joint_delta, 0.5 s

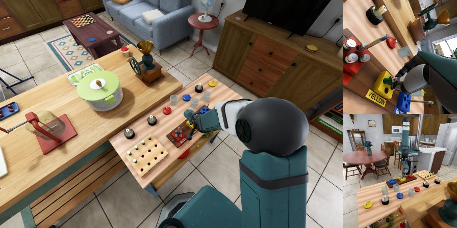R joints -59 39 117 -19 -31, 348 475 83, 35 -1 -94, 12 99 3, 2, tips 16 36 124, 17 59 125, 6 45 63. Torso joints 726. Base. Head 50 57. Camera -15 227 805, 35 42 -84, 77 -64 0

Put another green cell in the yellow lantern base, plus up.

R497523495482502498t502510497i501491497m500500500 B500500500
